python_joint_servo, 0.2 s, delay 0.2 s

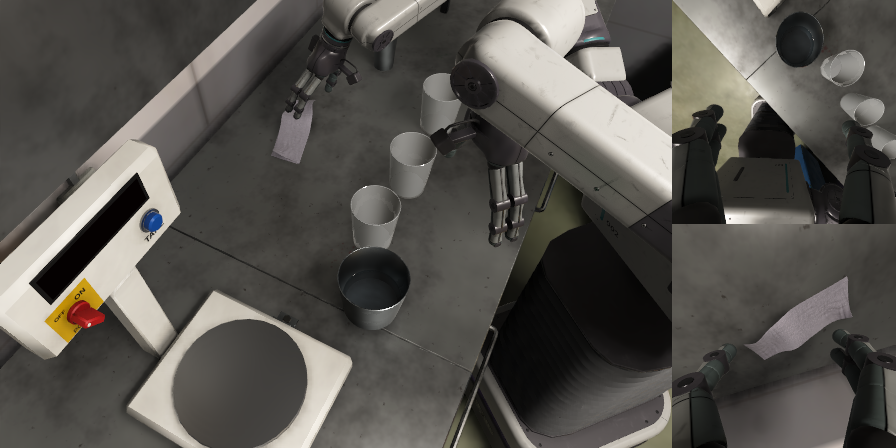R joints 32 122 -17 118 104 -61 -12, 553 -575 80, 30 -12 -95, 82 54 19, 106, tips 0 -63 145, 12 61 147, -12 61 147. L joints 157 5 -104 66 -42 103 -30, 484 -78 322, 0 0 -100, 0 -100 0, 126, tips 0 75 145, 12 -74 147, -12 -74 147. Torso joints 116. Camera 798 260 854, -19 -54 -82, -94 34 0
right.servo_j([0.555, 2.127, -0.304, 2.052, 1.819, -1.060, -0.210])
right.gripper.move(0.106)
right.move_thumb(0.000, -0.063, 0.145)
right.move_index(0.012, 0.061, 0.147)
right.move_middle(-0.012, 0.061, 0.147)
left.servo_j([2.743, 0.087, -1.810, 1.147, -0.733, 1.798, -0.517])
left.gripper.move(0.126)
left.move_thumb(0.000, 0.075, 0.145)
left.move_index(0.012, -0.074, 0.147)
left.move_middle(-0.012, -0.074, 0.147)
torso.move(0.116)

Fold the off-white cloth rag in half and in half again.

right.servo_j([0.373, 2.043, -0.070, 1.903, 1.916, -1.255, -0.493])
right.gripper.move(0.107)
left.servo_j([2.743, 0.087, -1.810, 1.148, -0.732, 1.798, -0.517])
